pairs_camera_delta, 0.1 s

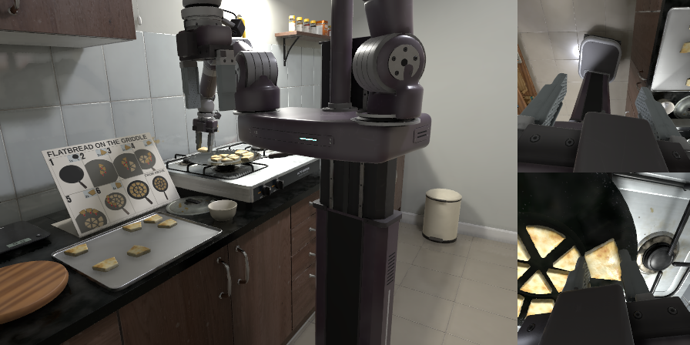R -233 -106 1499, -8 95 30, -95 -16 27, 42. L -89 -124 620, 4 96 26, -67 -17 72, 94. Base. Camera 464, -4 -96 -26

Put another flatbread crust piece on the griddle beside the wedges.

R: position x=-4 y=+13 z=+6 rotation rx=+0.2 ry=+0.0 rz=+0.1 grip=-4 | L: position x=-1 y=+0 z=+1 | base forward=+0 left=+0 turn_left=+0.0
